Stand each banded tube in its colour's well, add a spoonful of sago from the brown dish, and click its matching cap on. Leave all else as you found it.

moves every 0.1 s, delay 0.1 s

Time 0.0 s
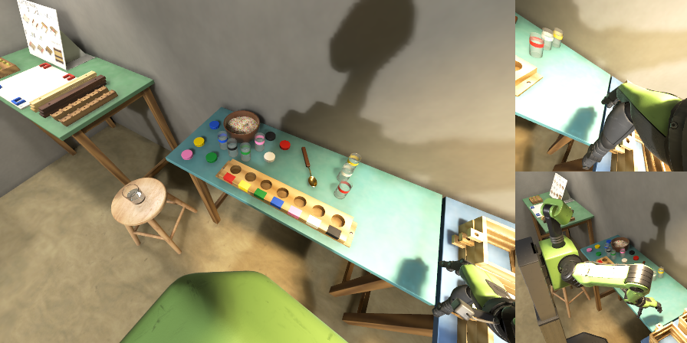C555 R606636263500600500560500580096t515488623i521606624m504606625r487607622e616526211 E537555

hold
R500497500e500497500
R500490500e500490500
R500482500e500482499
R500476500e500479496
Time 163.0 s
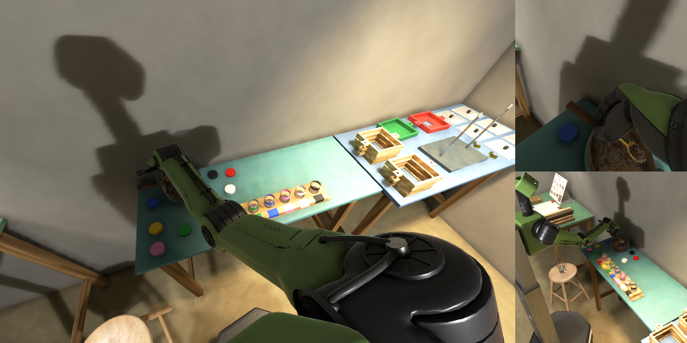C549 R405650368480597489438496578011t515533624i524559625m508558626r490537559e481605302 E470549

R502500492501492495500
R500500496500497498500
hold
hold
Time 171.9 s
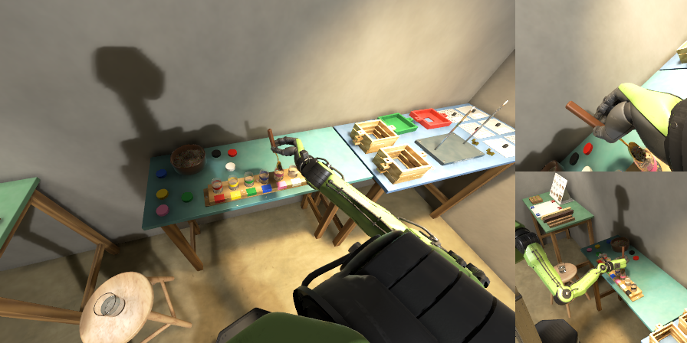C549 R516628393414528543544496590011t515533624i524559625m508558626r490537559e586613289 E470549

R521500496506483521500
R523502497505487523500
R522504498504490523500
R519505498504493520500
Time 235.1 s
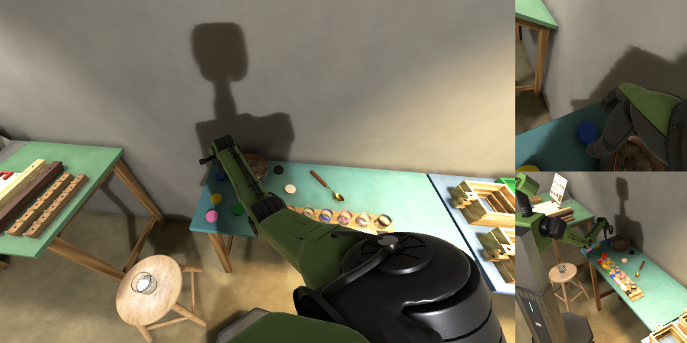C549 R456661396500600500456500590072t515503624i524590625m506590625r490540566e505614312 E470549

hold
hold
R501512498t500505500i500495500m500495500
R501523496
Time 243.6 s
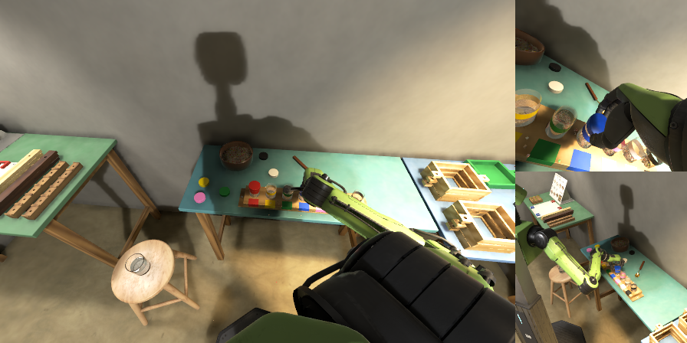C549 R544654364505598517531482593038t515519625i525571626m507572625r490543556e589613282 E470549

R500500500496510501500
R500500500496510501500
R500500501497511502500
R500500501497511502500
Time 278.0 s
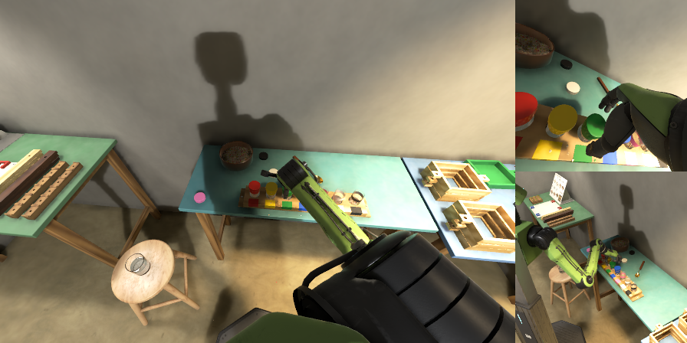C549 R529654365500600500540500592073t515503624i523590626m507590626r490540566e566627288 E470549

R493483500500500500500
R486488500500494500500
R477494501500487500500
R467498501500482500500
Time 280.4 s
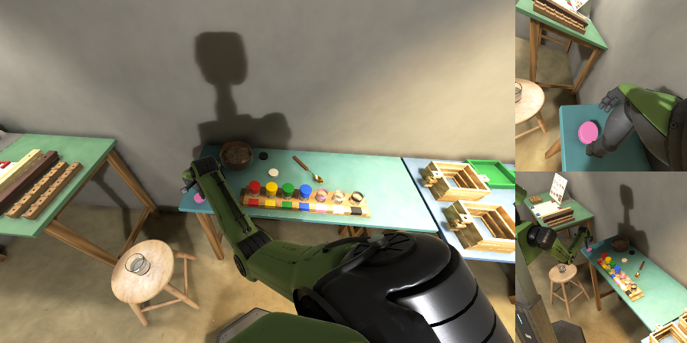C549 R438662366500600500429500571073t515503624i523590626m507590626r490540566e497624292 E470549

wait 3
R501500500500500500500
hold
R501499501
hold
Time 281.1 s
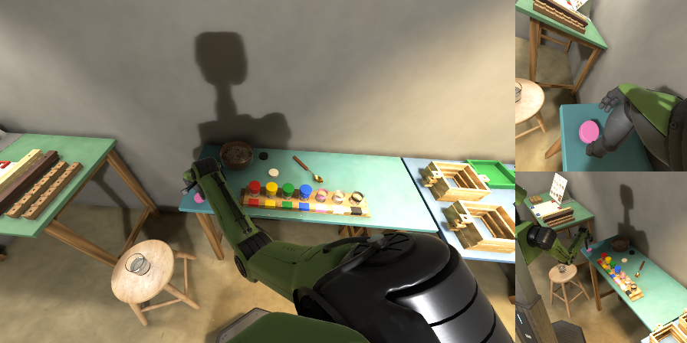C549 R438662366500600500429500571073t515503624i523590626m507590626r490540566e498624292 E470549

hold
hold
R500512501500501500500t500505500i500496500m500495500
R500523502
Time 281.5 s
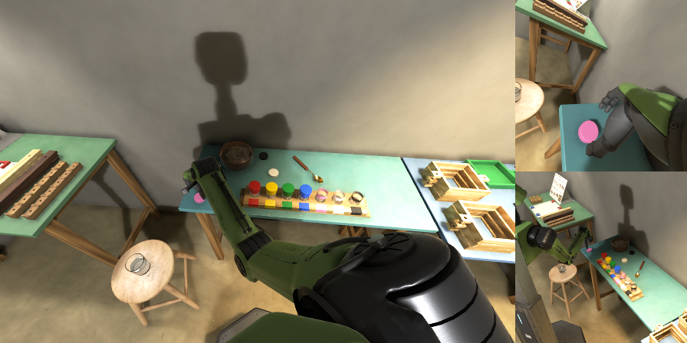C549 R438662367500600500430500571072t515503624i523590626m507590626r490540566e498624292 E470549

R500528501500501500500t500505500m500495500
R500524501t500505500i500496500m500495500
R500515500i500496500m500495500
Rt500504500i500496500m500495500
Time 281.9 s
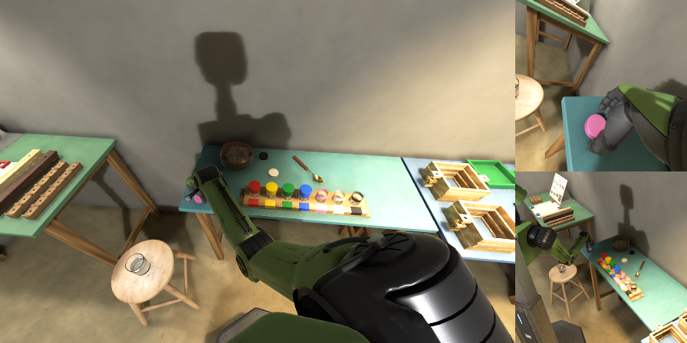C549 R438673367500600500431500572060t515509624i523585626m507583626r490540566e499625292 E470549

Rt500504500i500496500m500495500
Rt500504500i500495500m500495500
Rt500504500i500495500m500494500
Rt500504500i500495500m500494500
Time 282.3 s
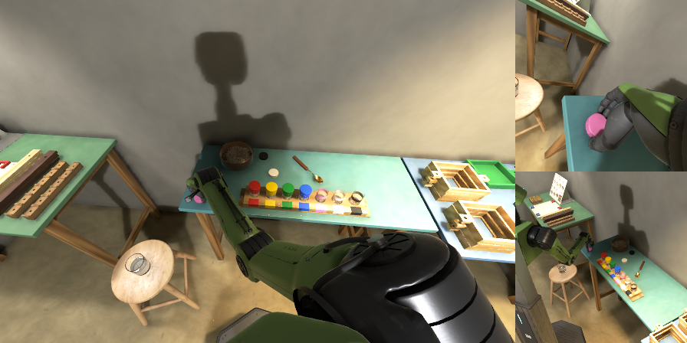C549 R438673367500600500431500572048t515514624i523578626m507576626r490540566e499625292 E470549

Rt500504500i500495500m500494500
Rt500504500i500495500m500494500
Rt500499500i500494500m500499500
Ri500494500m500500499
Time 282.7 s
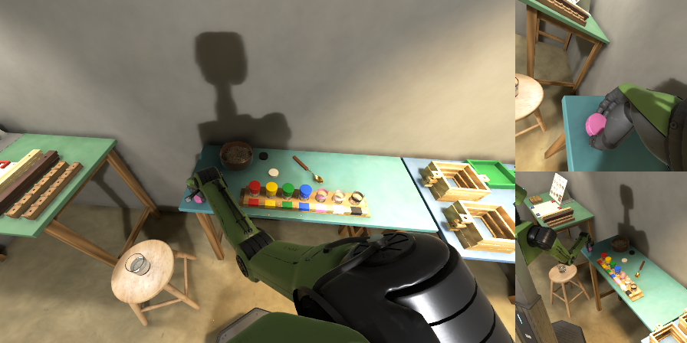C549 R438673367500600500431500572042t516516625i523573626m507572626r490540566e499625292 E470549

Rt500502500i500499500m500497499
Rt500513498i500497499m500493498r500500499
Rt501522496i499494498m499490497r500500497
Rt501523496i499491498m499490497
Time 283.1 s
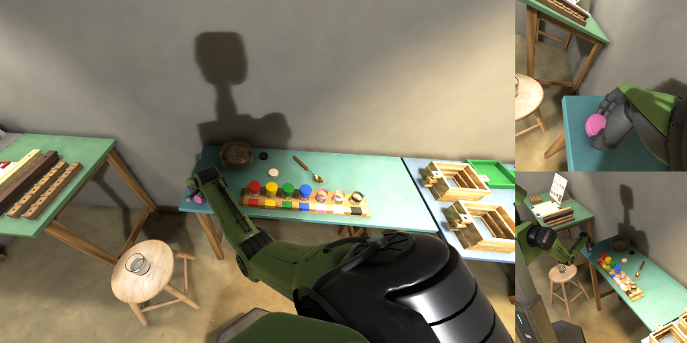C549 R438673367500600500431500572040t515516624i523571626m507571625r490540565e499625292 E470549

Rt501522496i499490498m499488497r500500497
Rm500488496r500500497
R500498500t501522495i499489497m500487496
R501489500t501523495r500500497
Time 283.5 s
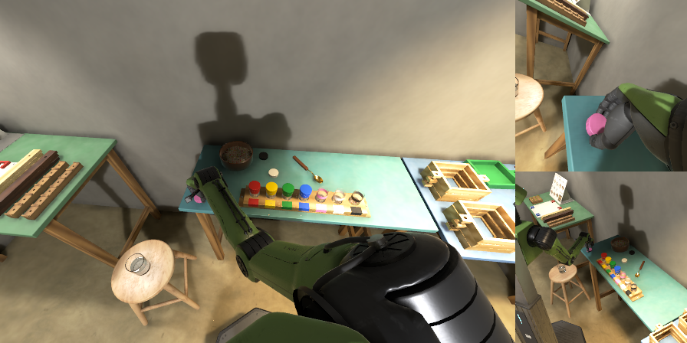C549 R438673367500600500431500572038t515517624i524571625m506571625r490540561e499625292 E470549

R503477499r500501497
R509463497501501501500t502524495i499490498
R518454494501502501500r500501498
R532455490502506502500
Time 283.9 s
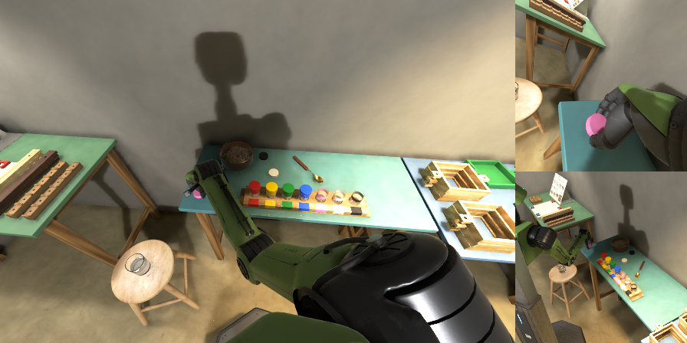C549 R442659366499600501432498573038t516517624i524571625m506570625r490541558e500626290 E470549

R544462487503509503500r500501498
R553474483503512503500
R559483482503514503500
R561492481504515502500
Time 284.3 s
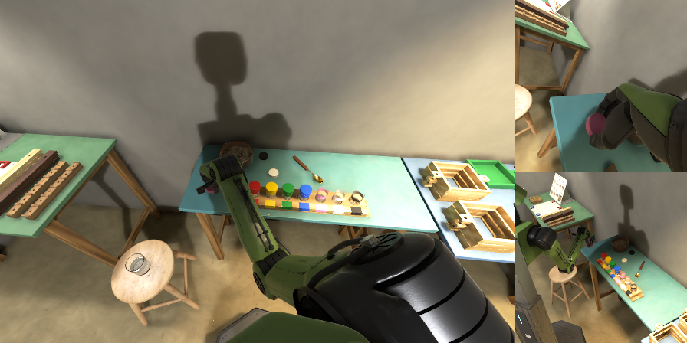C549 R459647361495600506442492581038t516517624i524571625m506570625r490542556e509632284 E470549

R561497481504515502500
R562500481505515502500
R562501481505514502500
R559501482505513501500
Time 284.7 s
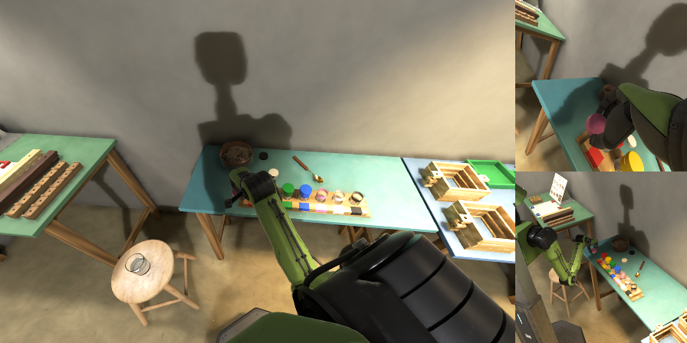C549 R485646353493599515462484591038t516517624i524571625m506570625r490542556e532638274 E470549

R553501484504511501500
R541501488503507501500
R529500492502504500500
R515500496501502500500
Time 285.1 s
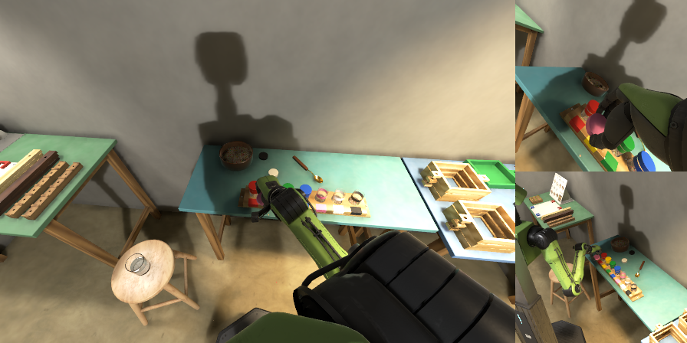C549 R505646347494598521474478594038t516517624i524571625m506570625r490542556e561634267 E470549

hold
R500500500
hold
B500500499
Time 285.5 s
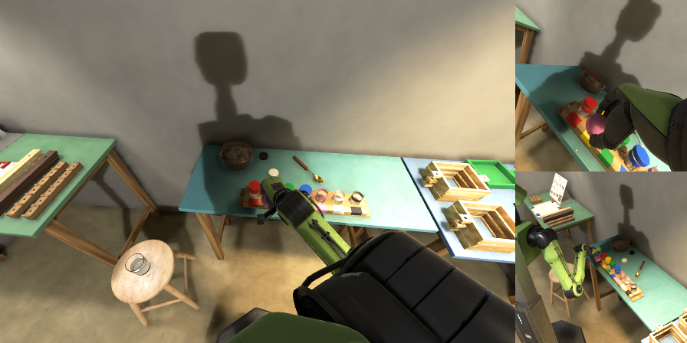C549 R507646346494597522476477594038t516517624i524571625m506570625r490542556e568631266 E470549

B503500493
B509500480
B516500465
R500501501 B522499452
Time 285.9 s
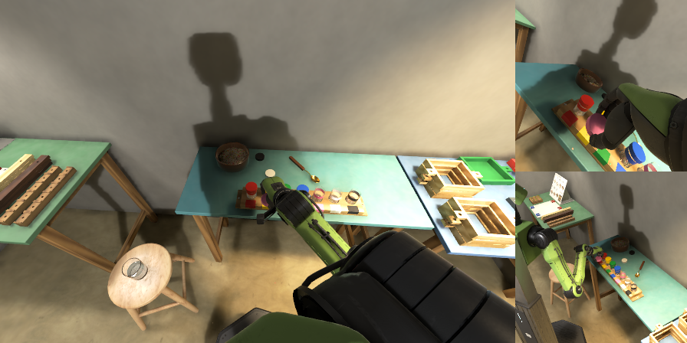C549 R507646347494597522476477594038t516517624i524571625m506570625r490542556e567631267 E470549

R501501501 B527499441
B530498434
B533498428
B534498426
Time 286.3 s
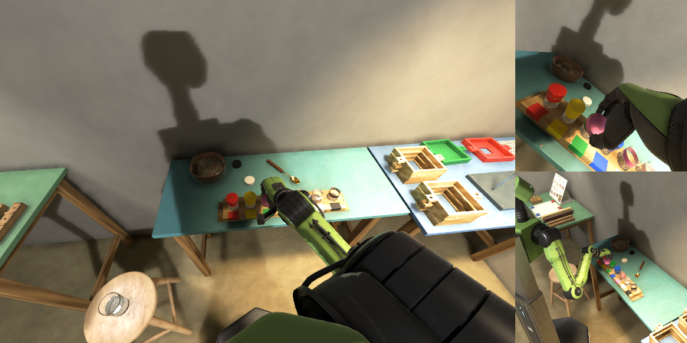C549 R508646346494597522476477594038t516517624i524571625m506570625r490542556e568631267 E470549

B534498427
B531498430
B528498437
B524499447
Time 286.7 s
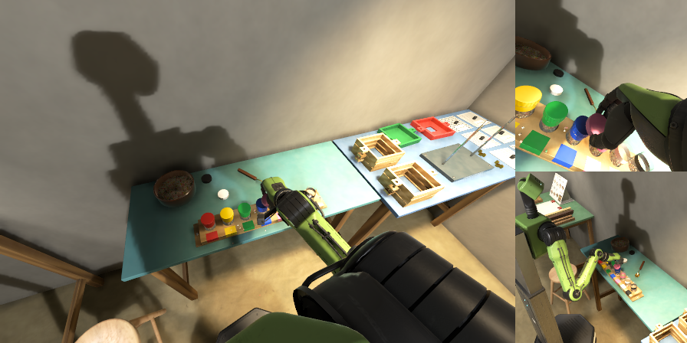C549 R508646346494597522476478594038t516517624i524571625m506570625r490542556e568631266 E470549

B519499459
R500499500500500500500 B513499472
R500499500 B506500486
R499499499
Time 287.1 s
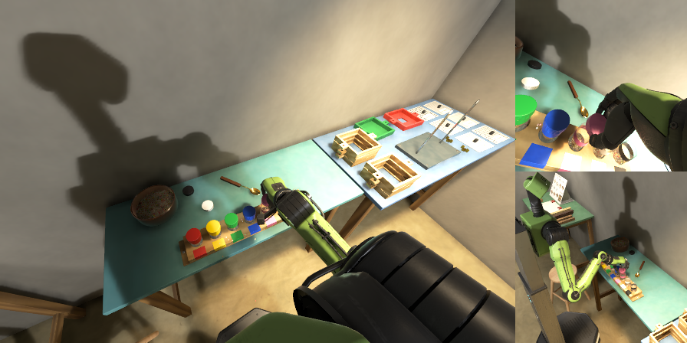C549 R508646346494597522476478594038t516517624i524571625m506570625r490542556e568631266 E470549

hold
hold
R500500501t501524494i498489497m500487495r500501500
hold
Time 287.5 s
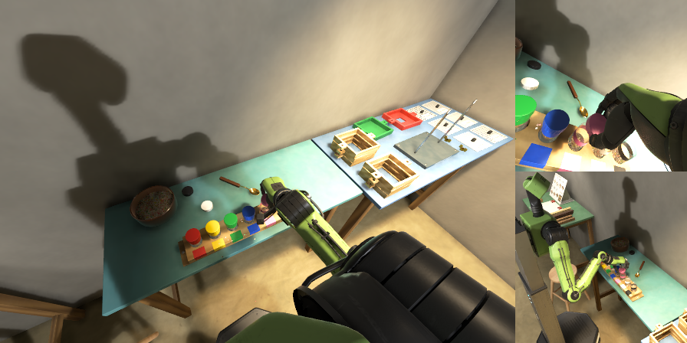C549 R507646346494597522476477594038t516517624i524571625m506570625r490542556e568631267 E470549

hold
hold
R497505499500498500500
R494510498500497500500
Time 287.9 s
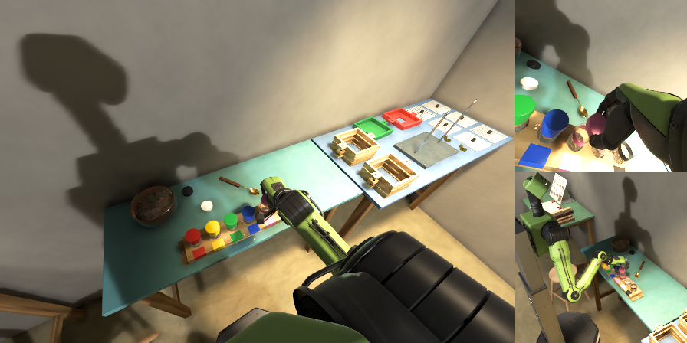C549 R507646347494597522475477594038t516517624i523570625m506570625r490543556e568631267 E470549

R495508498
R498503499500499500500
hold
hold
hold
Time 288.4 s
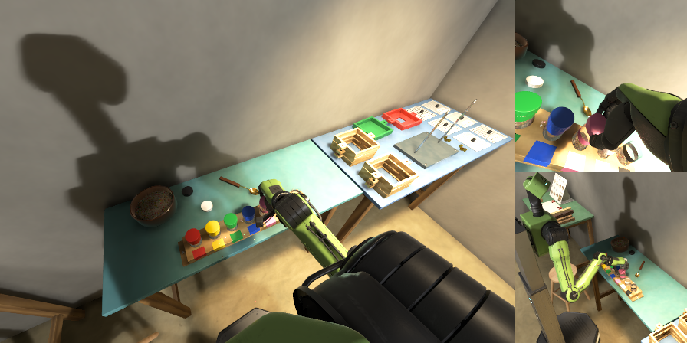C549 R506649346494597522473477594038t516517624i523570625m506570625r490543556e566632264 E470549

R499504500500499500500
R499508501500498499500
R499509501
R499507501500499500500
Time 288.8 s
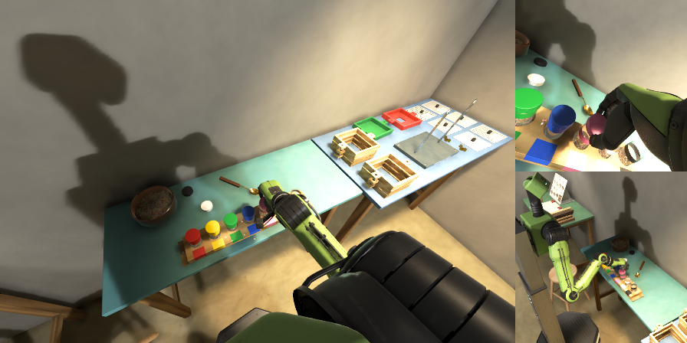C549 R506651346494597522471478593038t516517624i523570625m506570625r490543556e566632264 E470549

R499505502
R499503504
R499502504498502499500
R499502502496503499500
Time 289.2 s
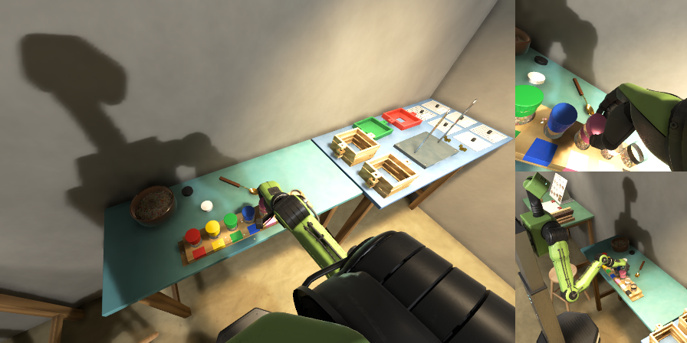C549 R505653347494598521471478593038t516517624i523570625m506570625r490543556e565633263 E470549

R499502502494504498500
R499502501492506498500
R499501501491507498500
R500501501492506498500
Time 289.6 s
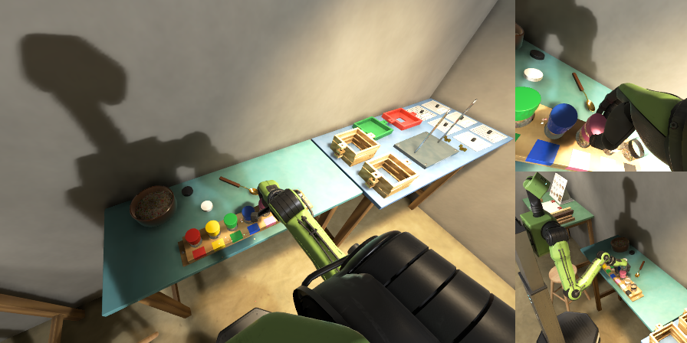C549 R505654348498599510479490597038t516517624i523570625m506570625r490543556e558635268 E470549

R500501502492506498500
R500502501492506499500
R500501501495504499500
hold
